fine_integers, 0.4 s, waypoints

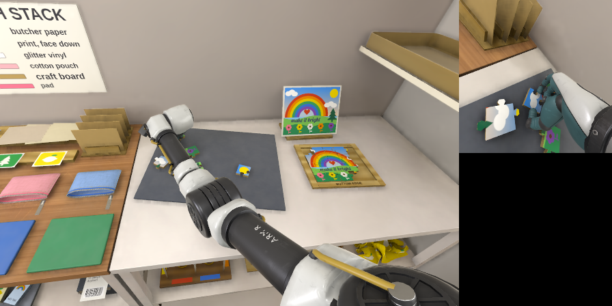R 730 -262 6, 0 0 -100, 99 -13 0, 23, tips 16 20 107, 17 73 108, 7 44 67, -10 40 60, -21 40 54. Base. Head -35 38. Camera 108 -53 579, 58 -45 -68, -58 -81 5
73026,-26178,594,-23568,-20683,8,2326,1617,2012,10658,1651,7296,10753,651,4380,6715,-957,4008,5982,-2068,4002,5440,0,0,0,-6185,6702

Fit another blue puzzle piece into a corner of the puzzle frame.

72496,-26905,2818,-23978,-20307,-18,834,1700,3302,10262,1856,5995,10255,651,4379,6421,-958,4102,5725,-2069,3998,5246,-5,-20,0,-6176,6702
